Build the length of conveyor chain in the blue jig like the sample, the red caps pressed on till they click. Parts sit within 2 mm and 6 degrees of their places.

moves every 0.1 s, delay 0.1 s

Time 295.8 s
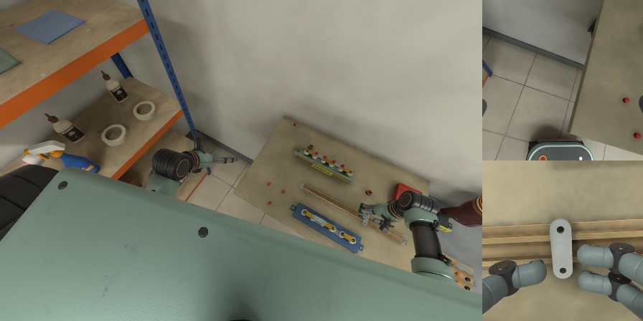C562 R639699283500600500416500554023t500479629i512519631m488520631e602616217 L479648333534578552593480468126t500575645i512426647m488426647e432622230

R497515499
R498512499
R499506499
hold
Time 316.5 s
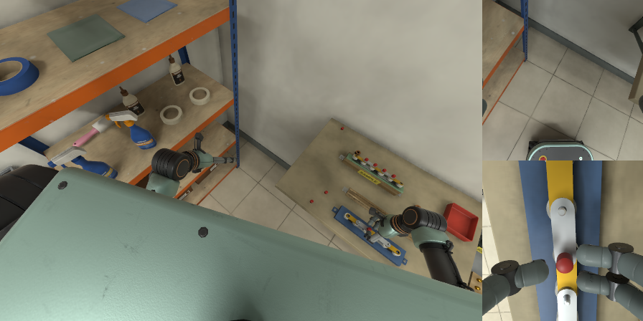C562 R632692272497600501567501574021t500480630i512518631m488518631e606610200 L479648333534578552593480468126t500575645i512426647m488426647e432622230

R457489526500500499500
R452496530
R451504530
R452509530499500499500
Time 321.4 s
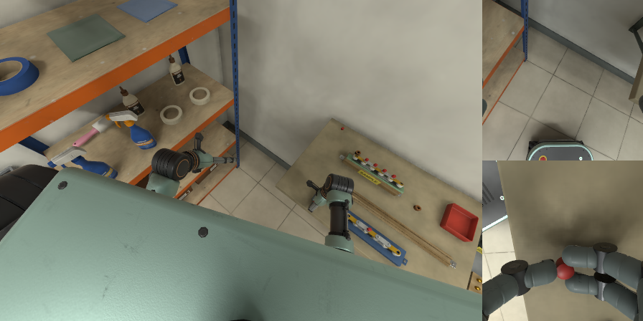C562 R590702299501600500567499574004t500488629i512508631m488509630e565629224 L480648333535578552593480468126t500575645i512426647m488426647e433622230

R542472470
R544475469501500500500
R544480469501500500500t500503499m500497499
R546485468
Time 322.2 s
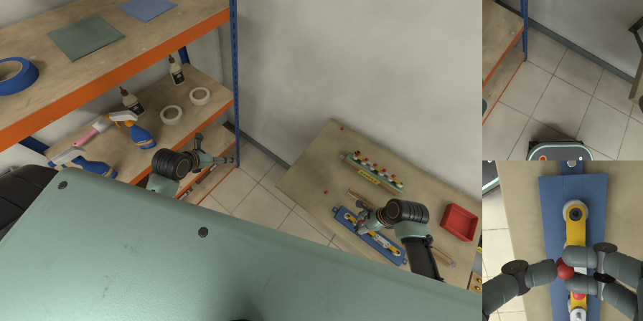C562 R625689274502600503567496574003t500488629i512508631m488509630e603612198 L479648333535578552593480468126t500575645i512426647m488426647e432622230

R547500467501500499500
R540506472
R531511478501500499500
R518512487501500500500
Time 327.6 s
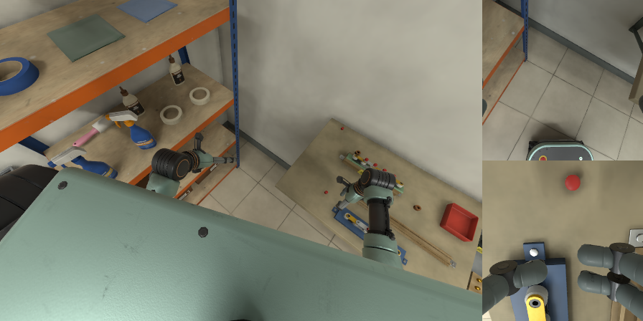C562 R609695305501600500567499574022t500480630i512519631m488519631e580626233 L479648333534578552593480469126t500575645i512426647m488426647e433622230

R481512523
R488507513
hold
hold
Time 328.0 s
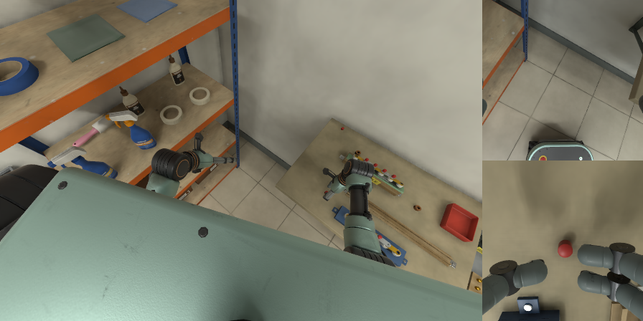C562 R603700314500600499567500574022t500480630i512519631m488519631e576625241 L479648333534578552593480469126t500575645i512426647m488426647e433622230

hold
R500499499
R500500500
R501507499
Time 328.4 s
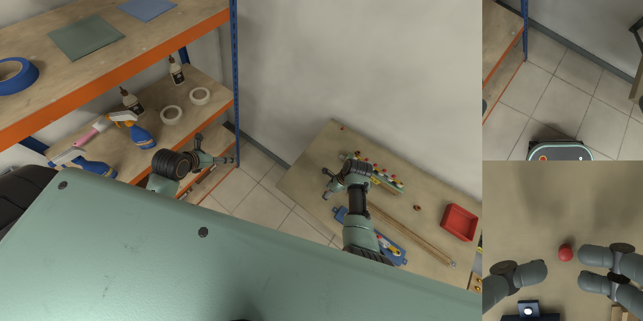C562 R603700314500600500567500574022t500480630i512519631m488519631e576625241 L479648333534578552593480468126t500575645i512426647m488426647e432622230

R501515498
R501517498
R500513499
R500507499
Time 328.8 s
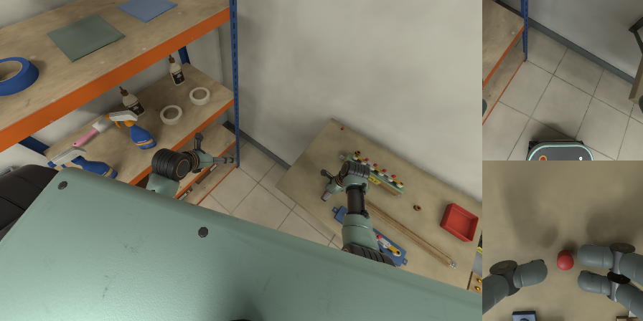C562 R603706313500600499567500574022t500480630i512519631m488519631e576625242 L479648333534578552593480468126t500575645i512426647m488426647e432622230

hold
hold
Rt500505500i500495500m500496500
Rt500506500m500495500
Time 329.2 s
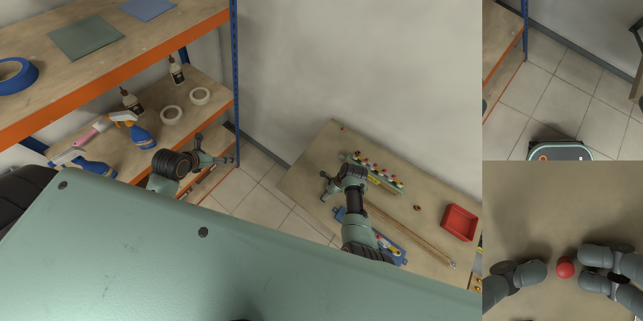C562 R603707313500600500567500574021t500480630i512518631m488518631e576625242 L479648333535578552593480468126t500575645i512426647m488426647e433622230

Ri500495500m500495500
Rt500503500i500495500m500495500
Rt500503500i500495500m500495500
Rt500503500i500495500m500495500
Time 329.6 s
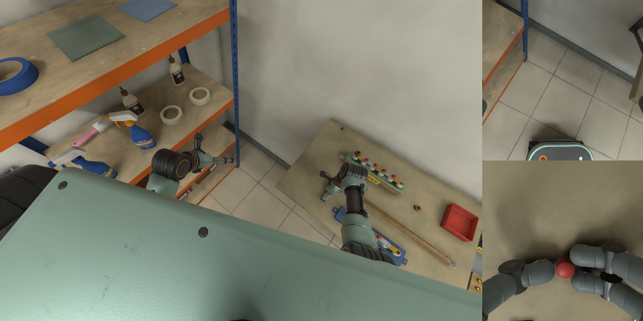C562 R603707313500600500567500574009t500486630i512512631m488512631e576625242 L479648333534578552593480468126t500575645i512426647m488426647e432622230

Rt500503500i500494500m500495500
Rt500499500i500499500m500495500
Rt500501499i500499499m500499499
Rt500503497i500498498m500499498
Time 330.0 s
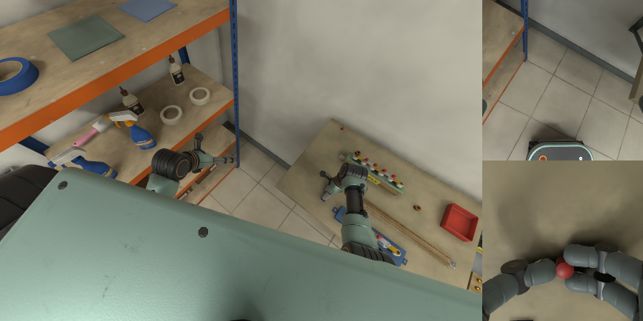C562 R603707313500600500567500574005t500486630i512509631m488508631e576625242 L479648333535578552593480468126t500575645i512426647m488426647e432622230

Ri500498498
Rt500503498i500498499m500499499
Rt500502499
Rm500498500
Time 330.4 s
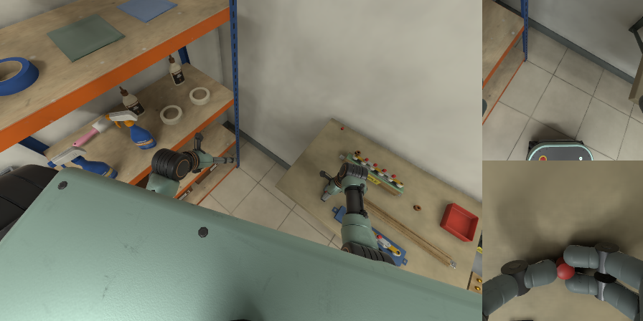C562 R603707313500600500567500574004t500488629i512509630m488509630e576625242 L479648333534578552593480468126t500575645i512426647m488426647e432622230

hold
hold
R500496500m500498499
R501492498
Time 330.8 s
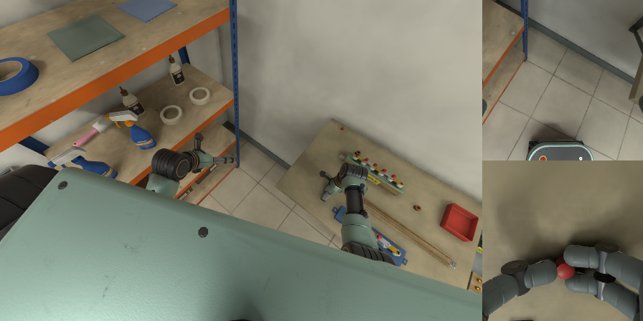C562 R603706313500600500567500574004t500488629i512509631m488509631e576625242 L479648333534578552593480468126t500575645i512426647m488426647e432622230

R509484488501500500500i500497499
R517476478
R524471470t500503500
R527470466501500500500t500503499m500497498
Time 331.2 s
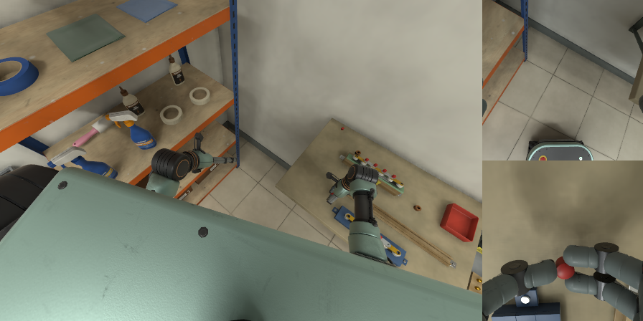C562 R609698306501600501567499574004t500488629i512509631m488509631e581625233 L479648333535578552593480468126t500575645i512426647m488426647e433622230

R530474462
R531480461501500499500
R533487461
R533492460
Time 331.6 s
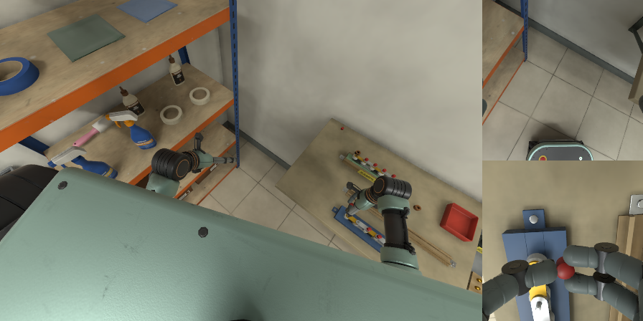C562 R620690293502600502567497574004t500488629i512509631m488508630e591623220 L479648333535578552593480468126t500575645i512426647m488426647e432622230

R534495459
R534497458
R533499459501500499500
R533499458
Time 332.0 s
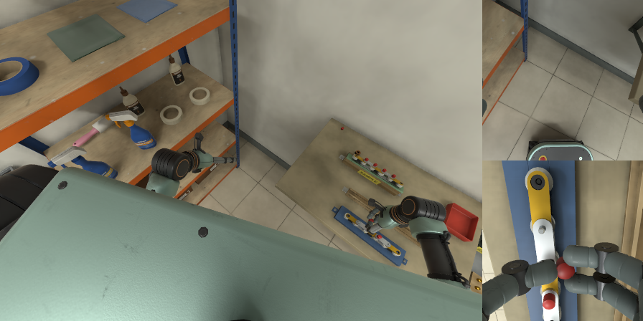C562 R636689274502600502567497574004t500488629i512509631m488508630e608609201 L479648333535578552593480468126t500575645i512426647m488426647e432622230

R533499459
R532501460501500500500
R528506465
R522511472501500499500
